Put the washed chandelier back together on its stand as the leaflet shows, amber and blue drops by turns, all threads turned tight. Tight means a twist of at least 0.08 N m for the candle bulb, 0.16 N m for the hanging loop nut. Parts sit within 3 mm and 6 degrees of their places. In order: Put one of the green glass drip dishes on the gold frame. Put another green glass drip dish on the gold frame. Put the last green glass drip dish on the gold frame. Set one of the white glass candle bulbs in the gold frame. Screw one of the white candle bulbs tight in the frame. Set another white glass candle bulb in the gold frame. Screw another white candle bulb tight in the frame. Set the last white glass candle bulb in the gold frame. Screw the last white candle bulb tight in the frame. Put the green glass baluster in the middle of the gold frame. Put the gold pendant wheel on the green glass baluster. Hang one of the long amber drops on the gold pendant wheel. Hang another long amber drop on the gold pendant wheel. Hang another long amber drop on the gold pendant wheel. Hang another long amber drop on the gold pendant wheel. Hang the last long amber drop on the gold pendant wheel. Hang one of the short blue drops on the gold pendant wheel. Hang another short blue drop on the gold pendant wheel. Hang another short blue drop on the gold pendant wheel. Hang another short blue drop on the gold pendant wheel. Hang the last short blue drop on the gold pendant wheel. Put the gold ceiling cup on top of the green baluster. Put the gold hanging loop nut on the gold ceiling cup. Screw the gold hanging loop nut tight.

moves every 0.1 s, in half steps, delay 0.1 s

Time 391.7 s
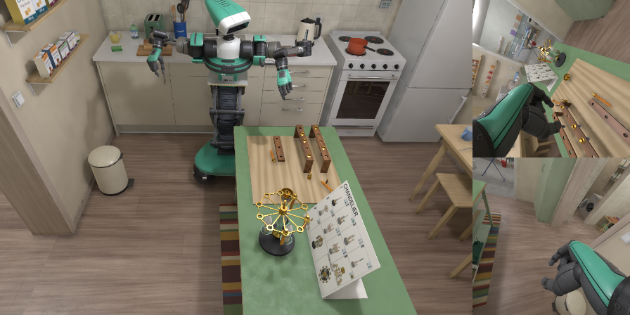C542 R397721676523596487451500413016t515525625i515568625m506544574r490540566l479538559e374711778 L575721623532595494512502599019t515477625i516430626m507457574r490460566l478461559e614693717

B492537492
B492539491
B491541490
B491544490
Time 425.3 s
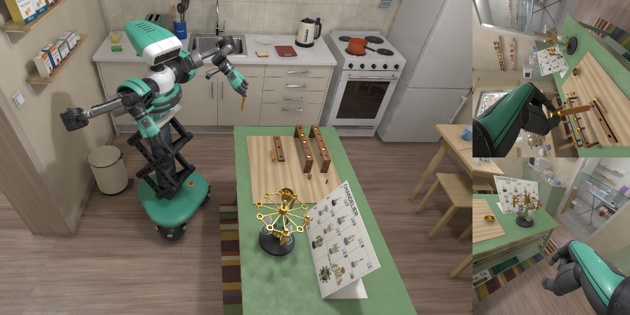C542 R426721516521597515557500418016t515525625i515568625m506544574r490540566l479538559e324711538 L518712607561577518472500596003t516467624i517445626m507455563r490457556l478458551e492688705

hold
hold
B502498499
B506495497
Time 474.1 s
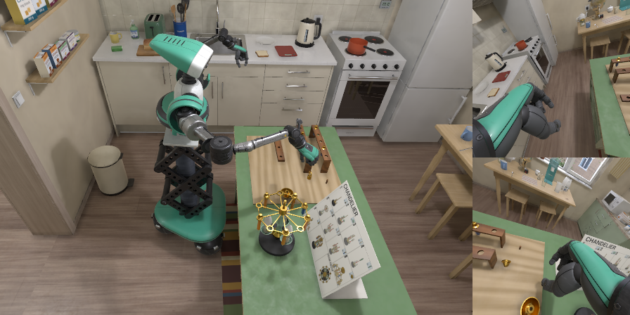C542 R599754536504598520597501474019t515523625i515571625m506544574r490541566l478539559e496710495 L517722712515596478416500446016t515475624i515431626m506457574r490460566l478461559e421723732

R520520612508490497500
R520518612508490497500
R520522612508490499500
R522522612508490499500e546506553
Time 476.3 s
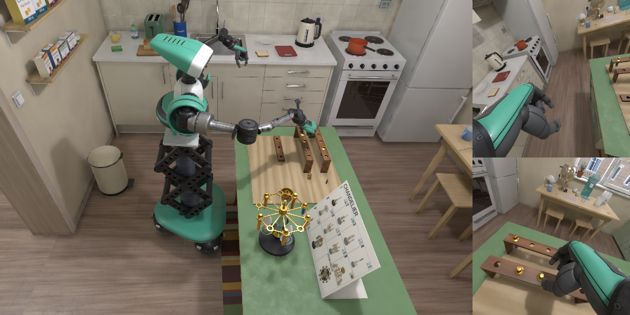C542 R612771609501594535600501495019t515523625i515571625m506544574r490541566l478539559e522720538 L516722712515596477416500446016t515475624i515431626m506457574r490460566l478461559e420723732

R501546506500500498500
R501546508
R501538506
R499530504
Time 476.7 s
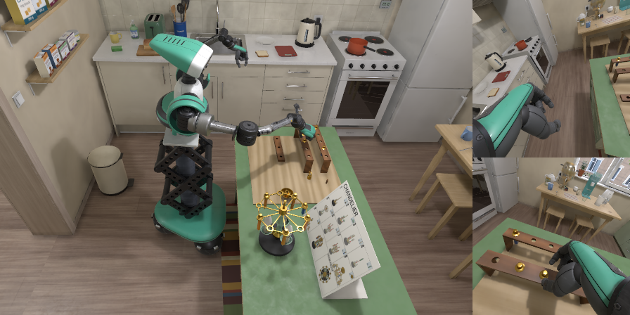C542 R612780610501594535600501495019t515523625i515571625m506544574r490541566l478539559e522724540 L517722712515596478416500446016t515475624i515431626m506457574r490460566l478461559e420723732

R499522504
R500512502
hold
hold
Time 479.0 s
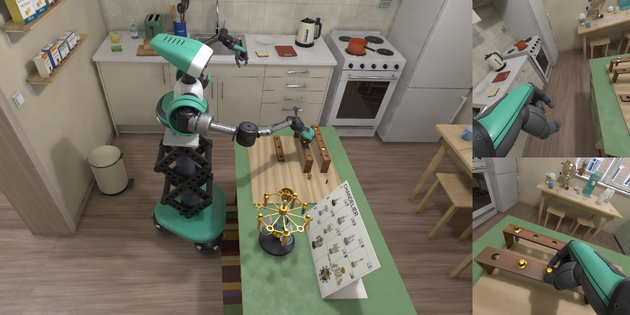C542 R612784611501594535600500495002t515535625i516560626m506544574r490541566l478539559e522725541 L516722712515596477416500446016t515475624i515431626m506457574r490460566l478461559e420723732

Rt501512496i502489496
Rm500500497r500500497l501501497
R500498500t501511496i502489496m500500497r500500497
R500486500m500500497l500500498
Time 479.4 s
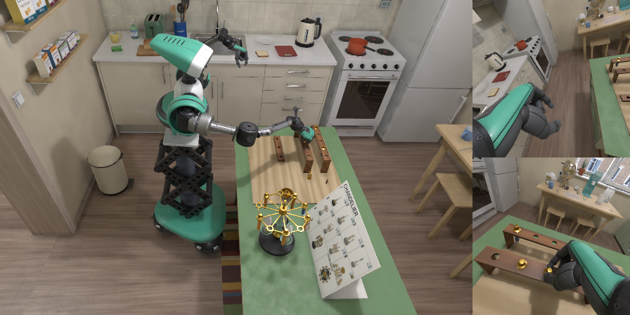C542 R612784611501594535600501495000t515536624i516559625m506544571r490541562l479540556e522725541 L517722712515596477416500446016t515475624i515431626m506457574r490460566l478461559e420723732

R500474500m500500497r500500497l500500498
R500462500e503478495
R498458498i501489497m500500497r500500497l500500498e503474493
R500452500
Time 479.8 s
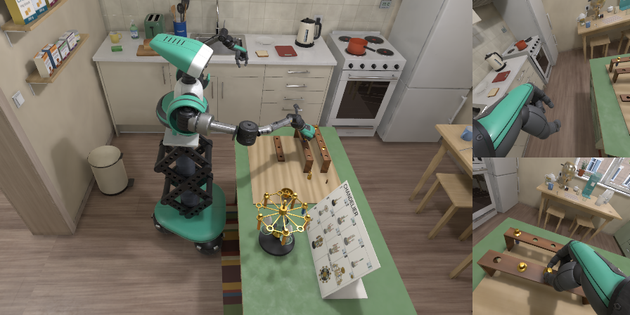C542 R612778611501594535600500495000t515536624i516559625m507544568r491540560l479540554e522723540 L517722712514596477416500446016t515475624i515431626m506457574r490460566l478461559e421723732

R500450498m500500497r499501497l500501498
R499446496
R496444490m500500497l500501498
R492448477500504500500
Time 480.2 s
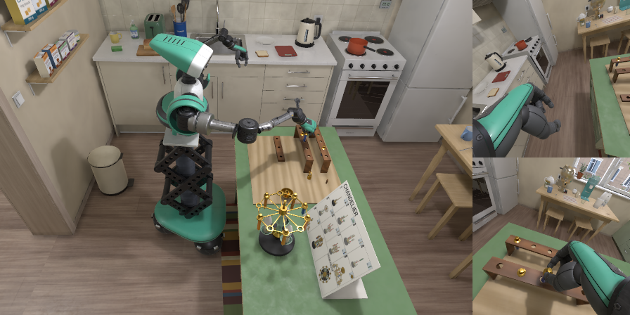C542 R612767611501594535600500495001t515536624i516559625m507544564r490541557l478541552e522717538 L517722712515596477416500446016t515475624i515431626m506457574r490460566l478461559e420723732

R488460464500510500500m500501498r500502499
R489472461500512502500
R491484471500508502500
R495492485
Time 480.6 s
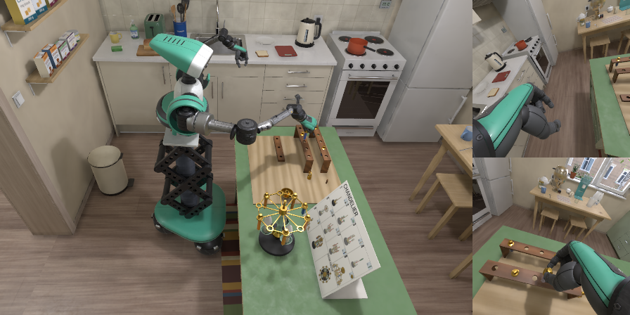C542 R610761604503594535599501489001t515536624i516559625m507545562r490543556l478541551e521715532 L516722712515596477416500446016t515475624i515431626m506457574r490460566l478461559e420723732

hold
R500498500500500500500
hold
hold
R496492487500504500500e496488489
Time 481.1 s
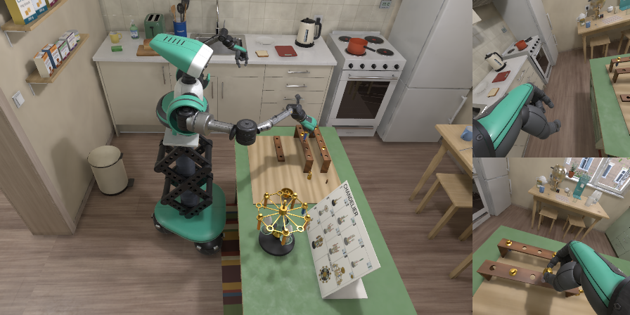C542 R609760603503594535599501488001t515536624i516559625m507545562r490543556l478541551e520714530 L517722712515596477416500446016t515475624i515431626m506457574r490460566l478461559e420723732

R491486471500508500500
R487478451500514500500
R483474436500518500500
R477468417498524500500
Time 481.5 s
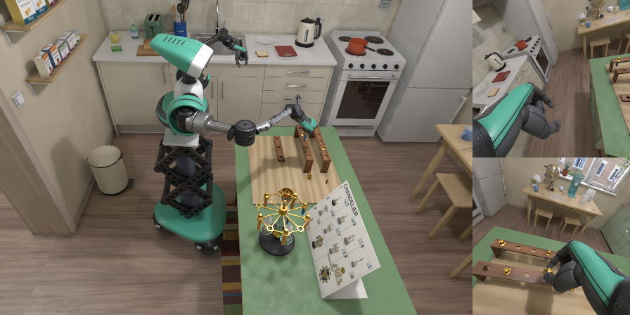C542 R607756595507594534598501479001t515536624i516559625m507545562r490543556l478541551e517711523 L517722712514596477416500446016t515475624i515431626m506457574r490460566l478461559e421723732

R473468403498528500500
R472466395498530500500e460480434
R471466391500532500500e456478437
R470468389500534502500
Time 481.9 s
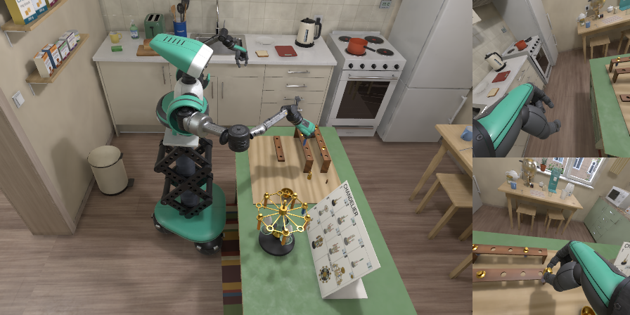C542 R602750574514594531591500460001t515536624i516559625m507545562r490543556l478541551e509708510 L517722712515596477416500446016t515475624i515431626m506457574r490460566l478461559e421723732

R470472389498534502500
R473472391498534502500
R473472391498536500500
R474472389498536500500e457492461
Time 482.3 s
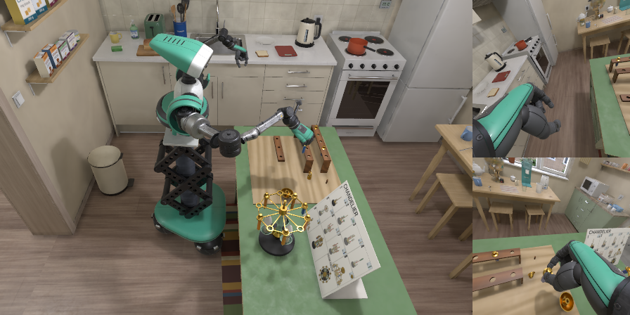C542 R597744552521594527579500439001t515536624i516559625m507545562r490543556l478541551e500707499 L517722712515596477416500446016t515475624i515431626m506457574r490460566l478461559e420723732

R474474389498536500500e457490465
R474476389498536500500
R474478389498536500500
R476478388500536500500
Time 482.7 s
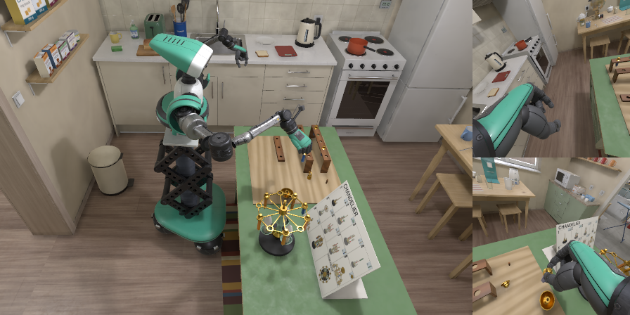C542 R592739529527594520561499421001t515536624i516559625m507545562r490543556l478541551e491706492 L516722712515596477416500446016t515475624i515431626m506457574r490460566l478461559e420723732

R479478390500536500500
R479478390498536500500
R477480390498536500500e473498484
R478482388498536500500e478498488
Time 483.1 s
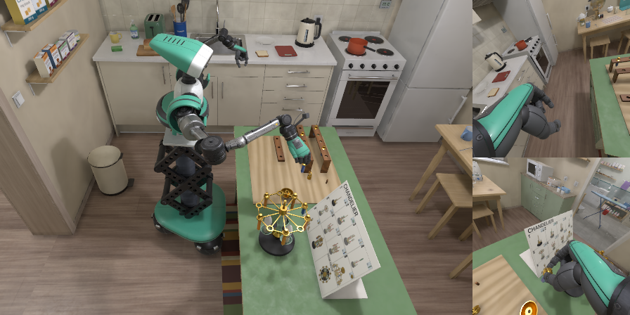C542 R588735506532594513539499408001t515536624i516559625m507545562r490543556l478541551e485707489 L517722712515596477416500446016t515475624i515431626m506457574r490460566l478461559e420723732

R478482388500534500500e478498492
R478486388498534500500e485502495
R480486388498534500500e489498496
R482488387498534500500e491498497
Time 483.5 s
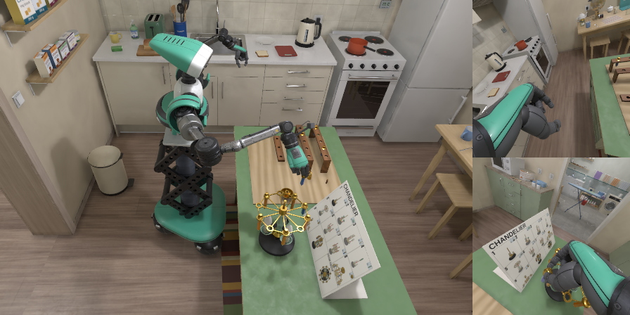C542 R583732483533594504516499401001t515536624i516559626m507545562r490543556l478541551e481707487 L516722712514596478416500446016t515475624i515431626m506457574r490460566l478461559e420723732

R483488389498532498500
R482492387498530498500
R482496387498528498500
R485502389498526500500
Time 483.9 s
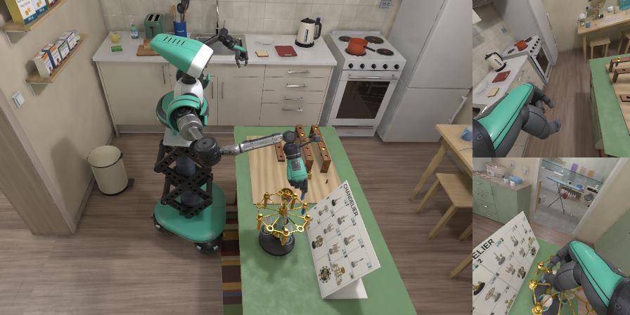C542 R580730459534594497495499400001t515536624i516559626m507545562r490543556l478541551e481707487 L516722712515596477416500446016t515475624i515431626m506457574r490460566l478461559e421723732

R488508395498522498500
R490514410498514498500
R492522428
R496526454496500501500
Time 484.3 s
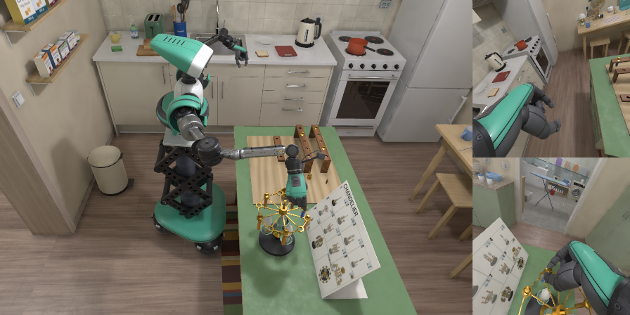C542 R578733440534594493484498401001t515536624i516559626m507545562r490543556l478541551e483707488 L517722712515596478416500446016t515475624i515431626m506457574r490460566l478461559e421723732

R498526476
R501516492
hold
hold
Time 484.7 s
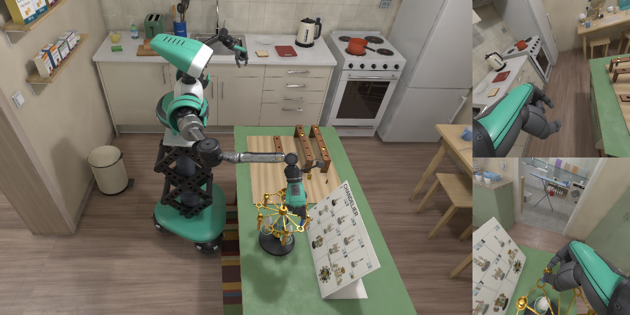C542 R578737437534594492485497401001t515536624i516559626m507545562r490543556l478541551e483708487 L517722712515596478416500446016t515475624i515431626m506457574r490460566l478461559e421723732

Rt502510497i502488496
hold
hold
R500510502498500500500
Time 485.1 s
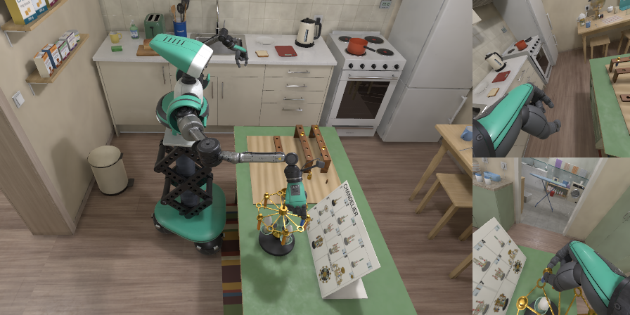C542 R578737437534594492485497401001t516536624i516559625m507545562r490543556l478541551e483708487 L516722712515596478416500446016t515475624i515431626m506457574r490460566l478461559e421723732

R502520502e495498497
R502530502
R502530500
R500540500
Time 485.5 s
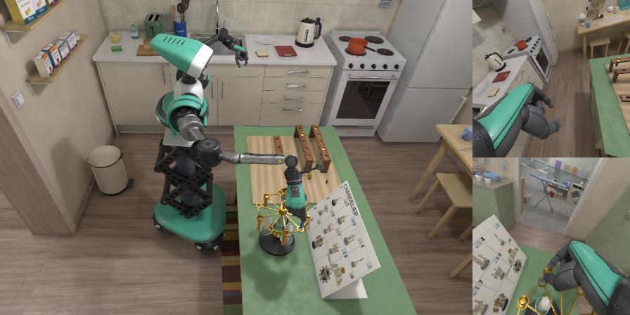C542 R578741437534594491485496401001t516536624i516559625m507545562r490543556l478541551e482708487 L516722712515596478416500446016t515475624i515431626m506457574r490460566l478461559e421723732

R500544500
R498548500
R498544500
R498536500
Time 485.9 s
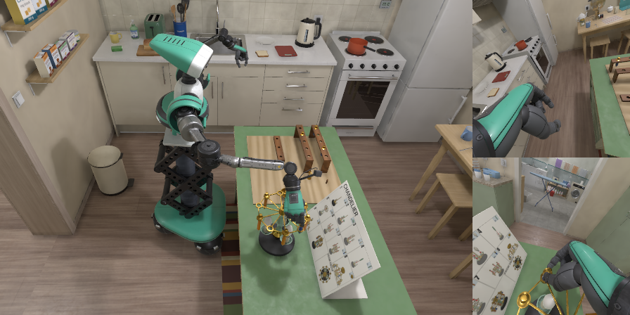C542 R578752437534594491485496401001t516536624i516559625m507545562r490543556l478541551e482711487 L517722712515596478416500446016t515475624i515431626m506457574r490460566l478461559e421723732

R500526500
R500514500
hold
hold
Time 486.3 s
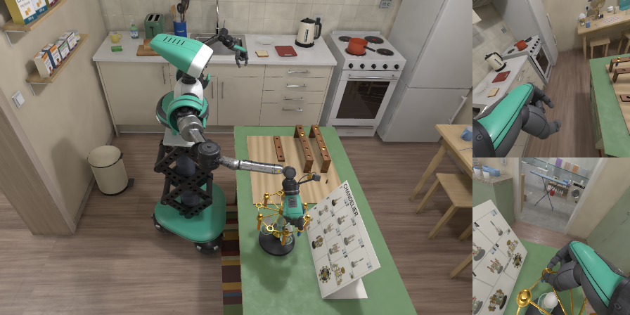C542 R578755437534594491485496401001t516536624i516559625m507545562r490543556l478541551e482712487 L516722712515596478416500446016t515475624i515431626m506457574r490460566l478461559e421723732

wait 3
R498500500
R498502500
hold
R500502500
hold
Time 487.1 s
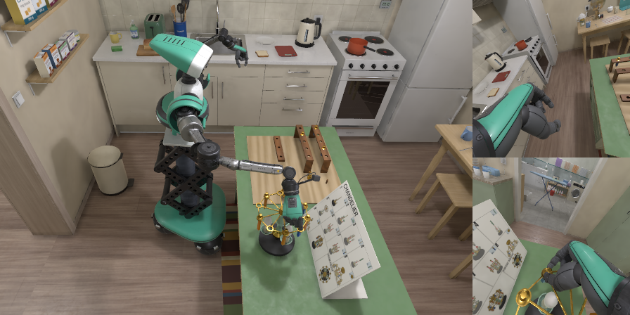C542 R578756437534594491485496401001t516536624i516559625m507545562r490543556l478541551e481712486 L516722712515596478416500446016t515475624i515431626m506457574r490460566l478461559e421723732

hold
hold
hold
Rt500505499i501494498
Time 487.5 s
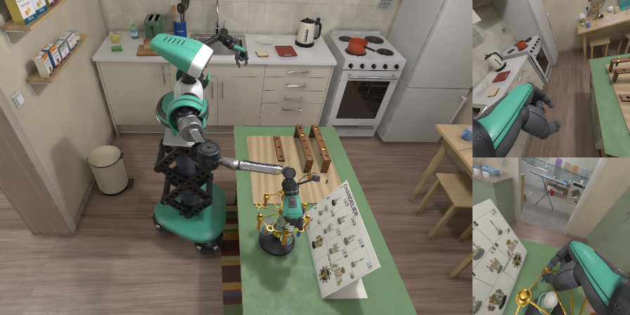C542 R578756437534594491485496401001t516536624i516559625m507545562r490543556l478541551e481712486 L517722712515596478416500446016t515475624i515431626m506457574r490460566l478461559e421723732

Rt499500500i500499500
Rt500499500i500501500
Rt501499500i500502500
Rt501498500i500502500
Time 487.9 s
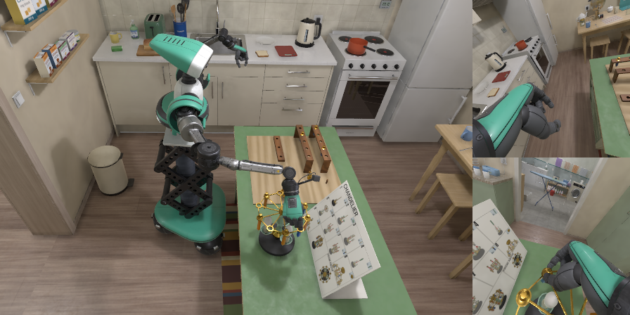C542 R578756437534594491485496401004t516534625i516561626m507545562r490543556l478541551e481712486 L516722712515596478416500446016t515475624i515431626m506457574r490460566l478461559e421723732

Rt500498500i499503500
Rt499492500i499508500m500499504r500499504l500500502
Rt499491500i499508500l500499503
Ri500506500m500499508r500498507l501498506
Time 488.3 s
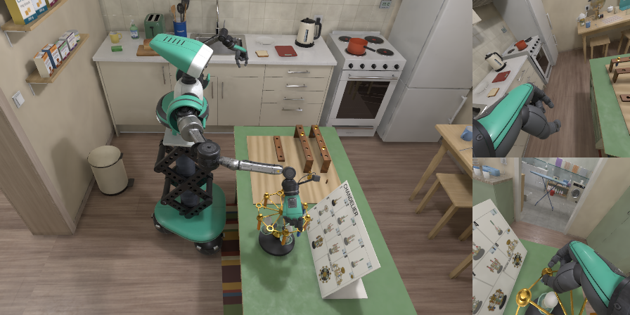C542 R578756437534594491485496401013t515528625i515568626m507544565r490542559l478541553e481712486 L516722712515596478416500446016t515475624i515431626m506457574r490460566l478461559e421723732

Rt500496500m500500505r500500504
Rm499500504r500501503l500500503
Rm499500502r500500502l500500502
Rm500500502l500500502
Rm500500502l501499502
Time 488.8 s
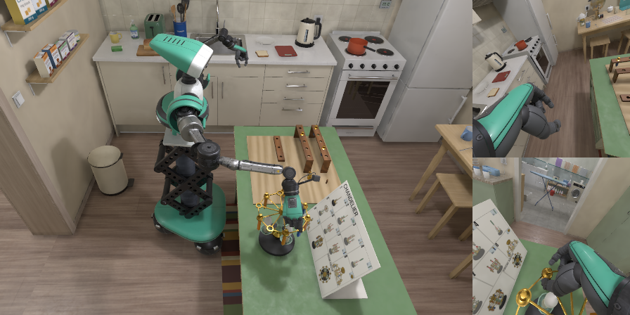C542 R578756437534594491485496401018t515524625i515570626m506544571r490541564l478540558e481712486 L516722712515596478416500446016t515475624i515431626m506457574r490460566l478461559e421723732

R498492500m500500502r500499501
R496478501m500500502r500499501
R492462503m500500502r500499501
R493452507500498500500
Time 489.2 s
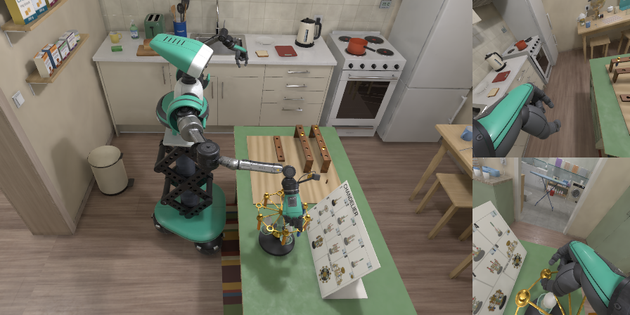C542 R577752437534594491484496401018t515524625i515570626m506544574r490540565l479539559e481712486 L517722712515596478416500446016t515475624i515431626m506457574r490460566l478461559e421723732

R499450518500494500500r500500501
R510460537500490500500
R523470559500486500500
R534480577502482500500
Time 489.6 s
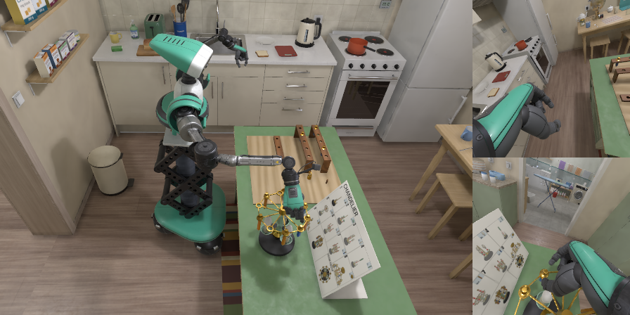C542 R579744444535594493491496401018t515524625i515570626m506544574r490540566l479539559e480710486 L516722712515596478416500446016t515475624i515431626m506457574r490460566l478461559e421723732

R536488579502480500500e507490503
R535496573502480500500
R528498558502484500500
R521500541502488500500
